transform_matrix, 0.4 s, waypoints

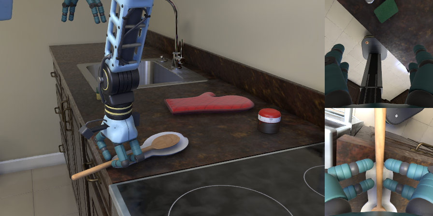R 108 -402 5, 9 11 -99, 45 88 13, 14, tips 19 -15 107, 19 16 107, -19 15 107, -19 -15 107. L 470 -68 295, 0 0 -100, 0 -100 0, 112, tips 19 66 131, 19 -66 131, -19 -66 131, -19 66 131. Camera -512 -791 406, 86 38 -34, 41 -91 0
right matrix: -0.887 0.453 0.085 0.108 0.460 0.881 0.107 -0.402 -0.027 0.134 -0.991 0.005; gripper: 0.014; thumb: 0.019 -0.015 0.107; index: 0.019 0.016 0.107; middle: -0.019 0.015 0.107; ring: -0.019 -0.015 0.107
left matrix: 1.000 0.001 -0.003 0.470 0.001 -1.000 0.002 -0.068 -0.003 -0.002 -1.000 0.295; gripper: 0.112; thumb: 0.019 0.066 0.131; index: 0.019 -0.066 0.131; middle: -0.019 -0.066 0.131; ring: -0.019 0.066 0.131

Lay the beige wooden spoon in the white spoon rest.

right matrix: -0.887 0.453 0.086 0.108 0.460 0.881 0.107 -0.403 -0.027 0.134 -0.991 0.018; gripper: 0.020; thumb: 0.019 -0.018 0.108; index: 0.019 0.017 0.109; middle: -0.019 0.018 0.109; ring: -0.019 -0.018 0.109
left matrix: 1.000 0.001 -0.003 0.469 0.001 -1.000 0.002 -0.068 -0.003 -0.002 -1.000 0.296
